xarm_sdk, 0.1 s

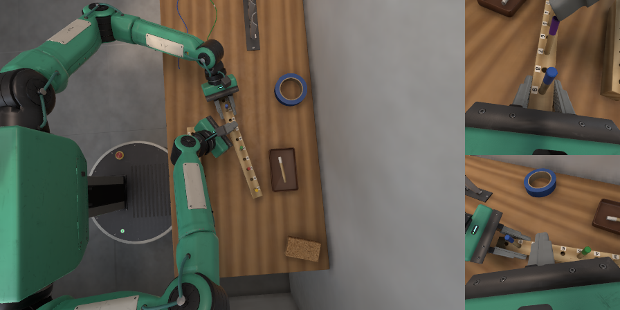R 552 198 112, 64 42 -65, 55 -84 0, 0. L 538 260 25, 20 -74 -65, -97 -26 0, 35. Camera 539 33 977, 0 8 -100, 100 -7 0
right.set_servo_cartesian([551.9, 198.0, 112.4, -179.7, -49.7, 33.0])
right.set_gripper_position(0)
left.set_servo_cartesian([537.8, 260.3, 25.4, 179.9, -49.8, -74.8])
left.set_gripper_position(268)

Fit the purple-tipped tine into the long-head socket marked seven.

right.set_servo_cartesian([545.6, 190.4, 126.3, -179.3, -49.2, 32.7])
right.set_gripper_position(309)
left.set_servo_cartesian([538.1, 260.4, 22.9, 179.7, -49.9, -74.6])
left.set_gripper_position(415)
